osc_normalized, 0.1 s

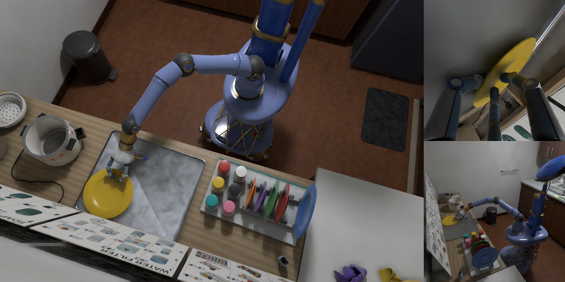R 748 -341 32, 76 -2 -66, 65 -2 76, 24, tips 0 -20 146, 17 10 147, -17 10 147. Base. Camera 847 146 1282, -32 -14 -94, -42 91 1

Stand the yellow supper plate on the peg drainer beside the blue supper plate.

[0.004, 0.001, 0.004, -0.003, 0.025, 0.005, 0.77, 0.000, 0.031, -0.009, -0.008, -0.005, -0.014, 0.005, -0.002, -0.014, 0.000, 0.000, 0.000]
